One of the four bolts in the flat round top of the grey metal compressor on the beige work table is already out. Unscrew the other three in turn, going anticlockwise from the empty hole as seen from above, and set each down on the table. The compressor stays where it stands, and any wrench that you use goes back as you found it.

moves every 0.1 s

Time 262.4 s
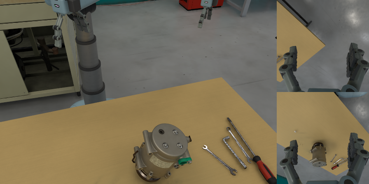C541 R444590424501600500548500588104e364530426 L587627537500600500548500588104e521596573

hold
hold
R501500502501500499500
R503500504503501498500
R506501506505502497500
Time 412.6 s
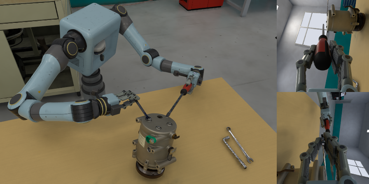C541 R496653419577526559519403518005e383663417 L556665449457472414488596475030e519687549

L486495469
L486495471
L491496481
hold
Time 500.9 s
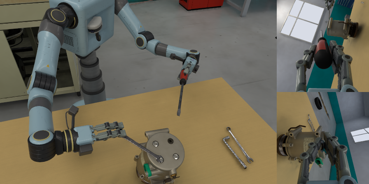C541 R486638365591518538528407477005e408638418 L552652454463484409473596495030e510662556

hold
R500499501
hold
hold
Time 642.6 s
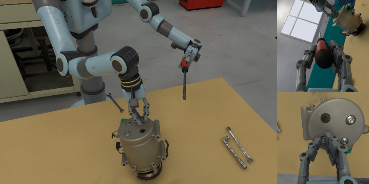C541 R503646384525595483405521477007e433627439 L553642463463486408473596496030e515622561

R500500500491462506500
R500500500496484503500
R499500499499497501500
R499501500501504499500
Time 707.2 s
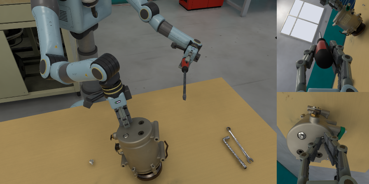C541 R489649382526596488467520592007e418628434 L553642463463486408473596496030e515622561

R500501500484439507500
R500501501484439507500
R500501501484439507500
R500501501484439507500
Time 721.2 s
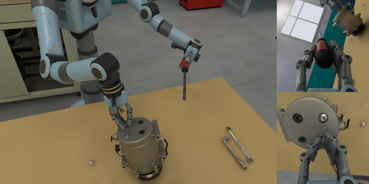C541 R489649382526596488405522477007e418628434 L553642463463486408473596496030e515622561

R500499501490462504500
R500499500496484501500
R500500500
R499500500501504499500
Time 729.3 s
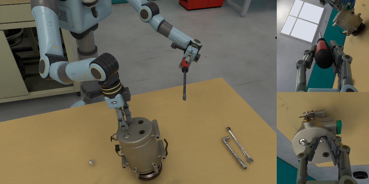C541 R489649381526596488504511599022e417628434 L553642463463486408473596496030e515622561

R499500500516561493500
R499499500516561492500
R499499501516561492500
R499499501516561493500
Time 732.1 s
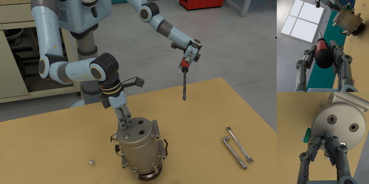C541 R488649382526596488551476417008e417628434 L553642463463486408473596496030e515622561

R500498501484439507500
R500498500484439507497
R500498500484439507500
R500498500484439507500
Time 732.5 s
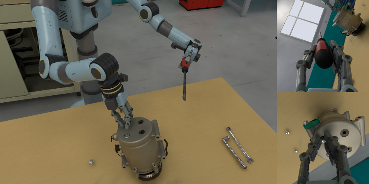C541 R488649382526596488593472478007e417628434 L553642463463486408473596496030e515622561

R500498500484439506500
R500498500484439506500
R500498500484439507500
R501498500483439507500
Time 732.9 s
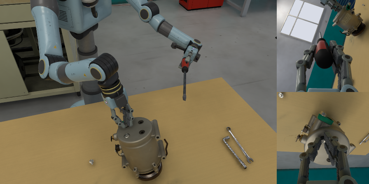C541 R488649382526596488572489568007e417628434 L553642463463486408473596496030e515622561

R501498500483439507500
R501498500484439507500
R500498500484439507500
R501498501484439507500
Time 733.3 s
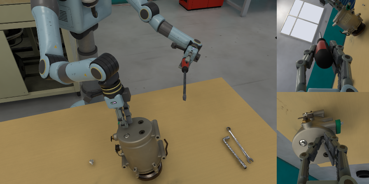C541 R489649381526596488497513599007e417628434 L553642463463486408473596496030e515622561

R501498501484439507500
R500498501484439507500
R500498501484439506500
R500498501484439506500
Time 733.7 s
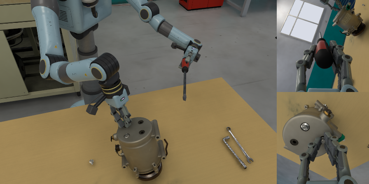C541 R489649382526596489425528560007e418628434 L553642463463486408473596496030e515622561

R500498501484439506500
R500499501483439507500
R500499501483439507500
R500499502485442506516
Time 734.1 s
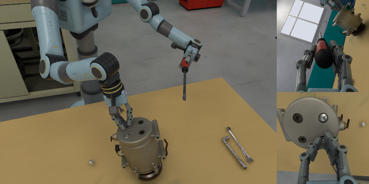C541 R489649382526596488405523477007e417628434 L553642463463486408473596496030e515622561

R500499501490462504500
R500499501496484501500
hold
R499499500501504500500
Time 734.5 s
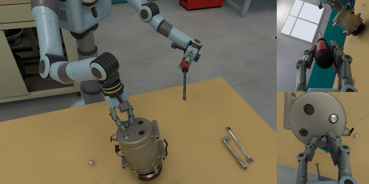C541 R489649382527596488413519455023e417628434 L553642463463486408473596496030e515622561

R499499500506523498500
R500499500512545495500
R500500500516558493500
R499499500516561493500
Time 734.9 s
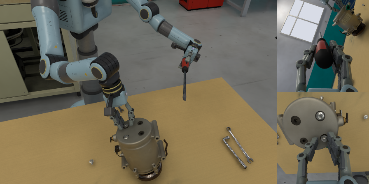C541 R489649382526596489405528515023e418628434 L553642463463486408473596496030e515622561

R499499500516561493500
R499499500516561493500
R499500500516561493500
R499500500516561493500
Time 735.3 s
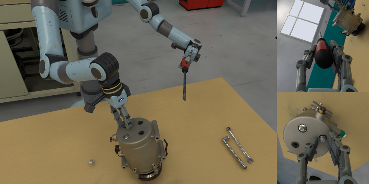C541 R489649382526596488444525579023e417628434 L553642463463486408473596496030e515622561

R499499500516561493500
R499499500516561493500
R499499501516561493500
R499500501516561493500
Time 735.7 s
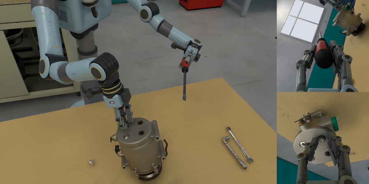C541 R489649382526596488534502594023e417628434 L553642463463486408473596496030e515622561

R499499501516561493500
R499499500516561493500
R499499501516561492500
R499500501516561492500
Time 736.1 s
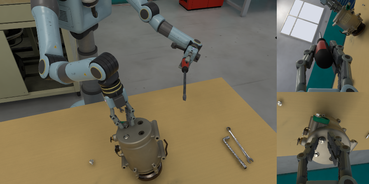C541 R489649382526596488591479535023e417628434 L553642463463486408473596496030e515622561

R499500501516561493500
R500499501516561493500
R500499501516561493500
R500499501516561492500
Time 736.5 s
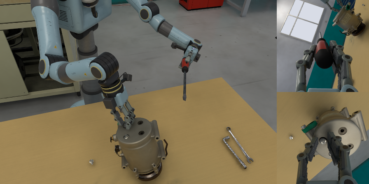C541 R489649382526596488583472452023e417628434 L553642463463486408473596496030e515622561

R500499501516561492500
R500499501516560493500
R500500501517560493500
R500500501515557493500
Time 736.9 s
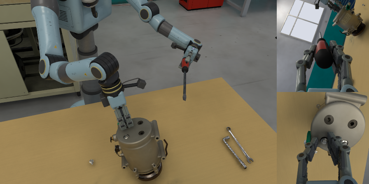C541 R489649382526596489516484403023e417628434 L553642463463486408473596496030e515622561

R500499500510538495500
R500499500504516498500
hold
R499500501500500500500
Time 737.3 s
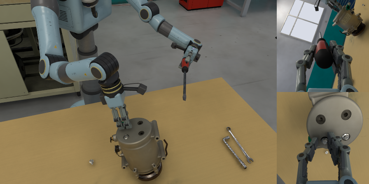C541 R489649382526596488492490401023e417628434 L553642463463486408473596496030e515622561

R499499501
hold
R500499500
hold
R499499498500500500483
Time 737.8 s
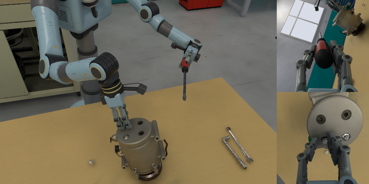C541 R489649382526596488492490401023e417628434 L553642463463486408473596496030e515622561

hold
hold
hold
hold
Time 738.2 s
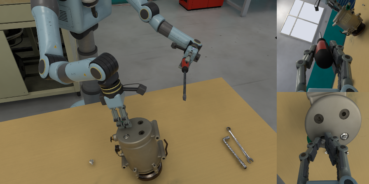C541 R489649381526596488492490401009e417628434 L553642463463486408473596496030e515622561

hold
hold
R499500500496486502500
R499500500490463504500
R499499500485446506500
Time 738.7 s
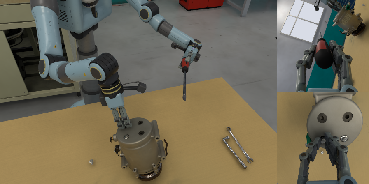C541 R488649381526596488514484402009e417628434 L553642463463486408473596496030e515622561

R500499500484440507504
R500499500484439507500
R500499501484439507500
R500499500484439507500
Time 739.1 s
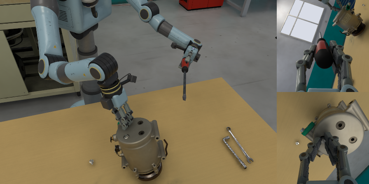C541 R488649381526596488582472450009e417628434 L553642463463486408473596496030e515622561

R500499500484439507500
R500499500484439507500
R500499500484439507500
R500499499484439507500
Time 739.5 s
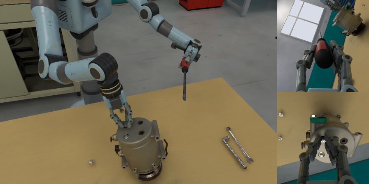C541 R488649381526596488592479533009e417628434 L553642463463486408473596496030e515622561

R501499500484439507500
R501499500484439507500
R501499500484439507500
R501499500484439507500
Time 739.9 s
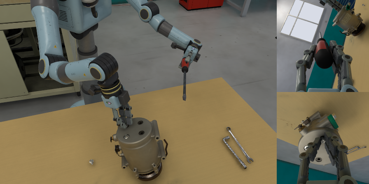C541 R488649381526596488546498589009e417628434 L553642463463486408473596496030e515622561

R501499501484439507500
R501499501484438507500
R501499501484438507500
R501499501484439506500
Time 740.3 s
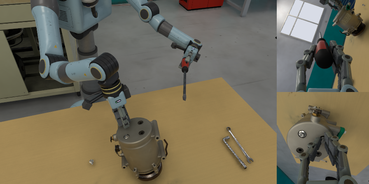C541 R488649381525596488455523586009e418628434 L553642463463486408473596496030e515622561

R501499501484439506500
R500499500484439507500
R500499500484439507500
R500499501484439507500
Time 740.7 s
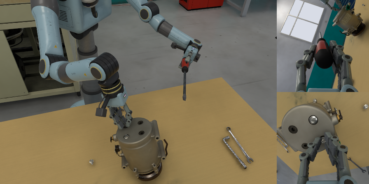C541 R488648381526596488408528529009e418628434 L553642463463486408473596496030e515622561

R500499501484439506514
R500499501488453505500
R500499501493476502500
hold
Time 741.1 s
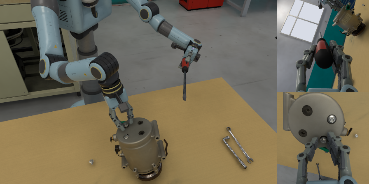C541 R489648381526596488413518455023e417628434 L553642463463486408473596496030e515622561

R499500500500500500500
R499499500504515499500
R500499500510537496500
R500499500514554493500
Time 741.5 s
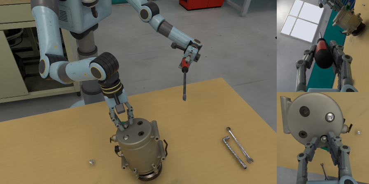C541 R489648381526596488406522475023e417628434 L553642463463486408473596496030e515622561

R499500500516560493500
R499500500516561493500
R500499500516561493500
R500499500516561493500
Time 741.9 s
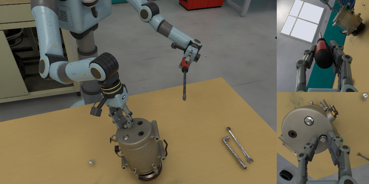C541 R489648381526596488423528557023e417628434 L553642463463486408473596496030e515622561

R499499500516561493500
R499499500516561493500
R499499500516561493500
R499499501516561492500
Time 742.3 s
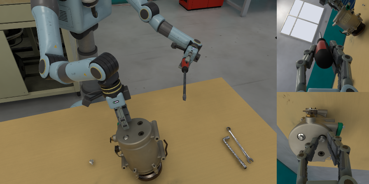C541 R489648381526596488495514599023e417627434 L553642463463486408473596496030e515622561

R499500501516561492500
R498500501516561493500
R499500500516561493500
R499499501516561493500
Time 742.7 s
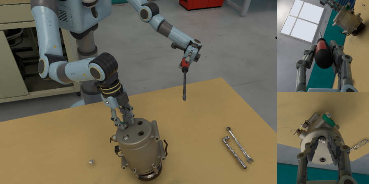C541 R488649381526596488571490570023e417628434 L553642463463486408473596496030e515622561

R500499501516561493500
R499499501516561493500
R500500501516561492500
R499500501516561492500
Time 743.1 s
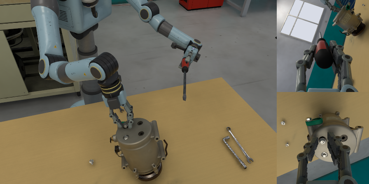C541 R488649381526596488596473491023e417628434 L553642463463486408473596496030e515622561

R499499501516561492500
R500499501516561493500
R500499501516561493500
R501499501516561493500
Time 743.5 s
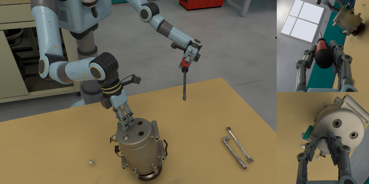C541 R488649381526596488552476418023e417628434 L553642463463486408473596496030e515622561

R500499500516561492500
R500499501512546494500
R499500501506524497500
hold
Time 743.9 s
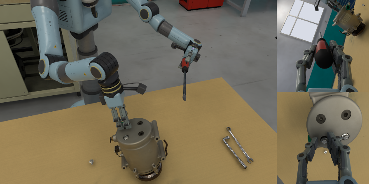C541 R488648382526596488493489401023e417628434 L553642463463486408473596496030e515622561

R500499500
R500499500
hold
R499500500
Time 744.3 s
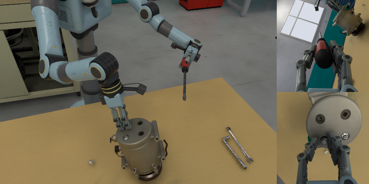C541 R488649381526596488492489401023e417628434 L553642463463486408473596496030e515622561

R499499499501500499483
hold
R499499499500500500500
hold
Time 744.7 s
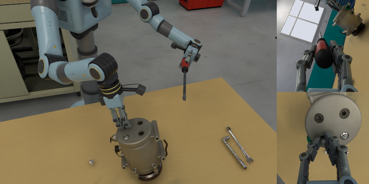C541 R488649381526596488492490401008e417628434 L553642463463486408473596496030e515622561

hold
hold
R500499500498495500500
R500499500493474503500
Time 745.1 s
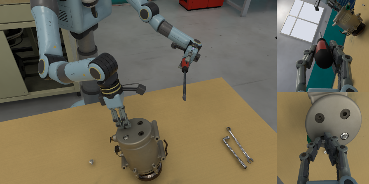C541 R488649381526596488497488401007e417628434 L553642463463486408473596496030e515622561

R500499500488453505500
R500499501485441507500
R500499500484439507500
R500499500484439507500
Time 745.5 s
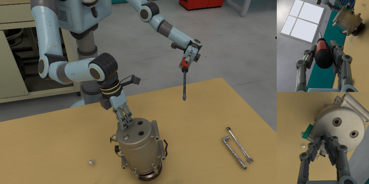C541 R488649381526596488569473432007e417628434 L553642463463486408473596496030e515622561

R500499500484439506500
R501499500484439506500
R501498500484439507500
R501498500483439507500
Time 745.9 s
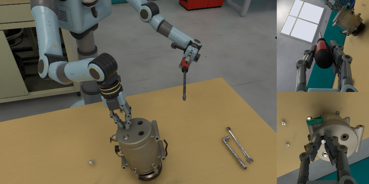C541 R488649381526596489596476512007e417627433 L553642463463486408473596496030e515622561

R501498500484439507500
R501498500484439506500
R501498500484439506500
R501498500484439506500
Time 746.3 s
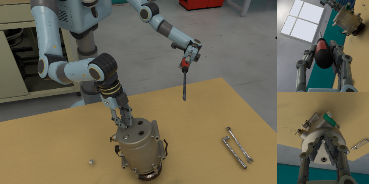C541 R488649381526596488555495583007e417627433 L553642463463486408473596496030e515622561

R501498500483439507500
R501498500483439507500
R501498500483439507500
R501498500484439507500
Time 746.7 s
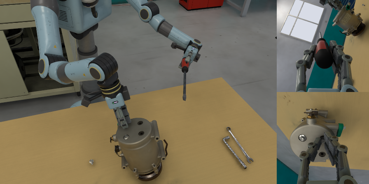C541 R488648380526596488475519595007e417627433 L553642463463486408473596496030e515622561

R501499501484439507500
R501499501484439507500
R501499501484438507500
R500499501484438507500
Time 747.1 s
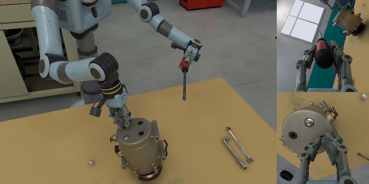C541 R488648381526596488417528548007e417627434 L553642463463486408473596496030e515622561

R500499501484439506500
R500499501484439506500
R500499501485444506516
R500499501490465504500
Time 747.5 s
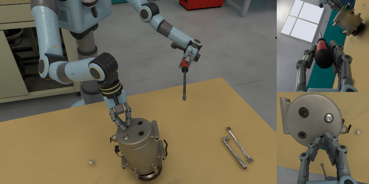C541 R488648381526596488408521466007e417627433 L553642463463486408473596496030e515622561

R500499501496486502500
hold
R500499500502505499500
R500499500507526496500
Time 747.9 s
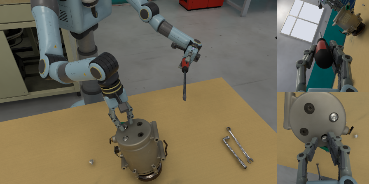C541 R489648381526596488411520459023e417627434 L553642463463486408473596496030e515622561

R500499500512547494500
R499499500515558493500
R499499500516560493500
R499500500517561493500
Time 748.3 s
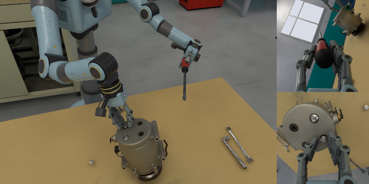C541 R488648381526596488412529538023e417627433 L553642463463486408473596496030e515622561

R499500500517561493500
R499499500516561493500
R499499500516561493500
R499499500516561493500
